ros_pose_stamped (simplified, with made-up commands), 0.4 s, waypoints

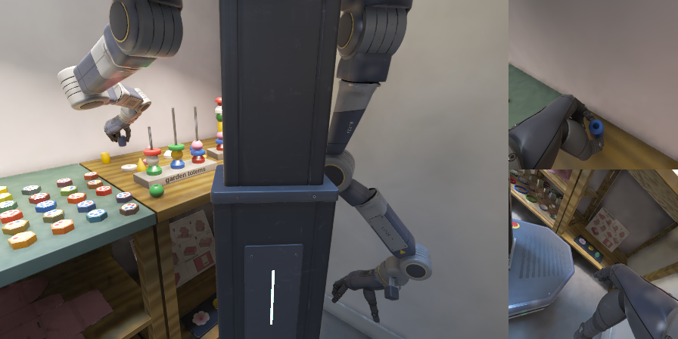R 103 -288 547, 0 0 -100, 65 76 0, 96, tips 15 -12 123, 21 106 124, 4 106 125, -13 107 122, -28 104 102. L 653 533 924, 52 7 -85, 12 -99 -1, 15, tips 15 -24 124, 15 -65 125, 7 -43 66, -10 -40 59, -21 -40 53. Base. Camera -475 50 1172, 94 -7 -32, -7 -100 1
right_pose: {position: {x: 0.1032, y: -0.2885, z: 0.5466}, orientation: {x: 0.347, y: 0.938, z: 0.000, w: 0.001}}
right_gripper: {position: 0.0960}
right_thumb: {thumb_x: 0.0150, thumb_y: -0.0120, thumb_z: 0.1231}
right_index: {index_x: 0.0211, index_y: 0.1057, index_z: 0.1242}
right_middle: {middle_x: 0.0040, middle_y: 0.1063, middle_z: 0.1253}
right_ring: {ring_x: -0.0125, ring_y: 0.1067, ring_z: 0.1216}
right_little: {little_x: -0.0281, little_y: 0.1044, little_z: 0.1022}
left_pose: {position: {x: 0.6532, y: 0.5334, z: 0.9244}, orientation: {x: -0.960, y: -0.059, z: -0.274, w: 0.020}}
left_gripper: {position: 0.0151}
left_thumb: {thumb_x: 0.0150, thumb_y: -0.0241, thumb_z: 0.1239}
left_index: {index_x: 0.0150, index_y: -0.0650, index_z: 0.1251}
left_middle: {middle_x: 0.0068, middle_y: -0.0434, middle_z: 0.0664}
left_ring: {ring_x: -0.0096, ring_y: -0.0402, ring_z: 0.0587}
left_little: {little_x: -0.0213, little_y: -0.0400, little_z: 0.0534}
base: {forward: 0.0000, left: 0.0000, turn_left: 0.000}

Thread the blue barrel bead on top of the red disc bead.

right_pose: {position: {x: 0.1031, y: -0.2885, z: 0.5467}, orientation: {x: 0.347, y: 0.938, z: 0.000, w: 0.000}}
left_pose: {position: {x: 0.6212, y: 0.4962, z: 0.9569}, orientation: {x: -0.957, y: 0.093, z: -0.273, w: -0.023}}
left_gripper: {position: 0.0001}
left_thumb: {thumb_x: 0.0160, thumb_y: -0.0382, thumb_z: 0.1204}
left_index: {index_x: 0.0167, index_y: -0.0509, index_z: 0.1211}
left_middle: {middle_x: 0.0068, middle_y: -0.0444, middle_z: 0.0633}
left_ring: {ring_x: -0.0106, ring_y: -0.0418, ring_z: 0.0559}
left_little: {little_x: -0.0213, little_y: -0.0410, little_z: 0.0514}
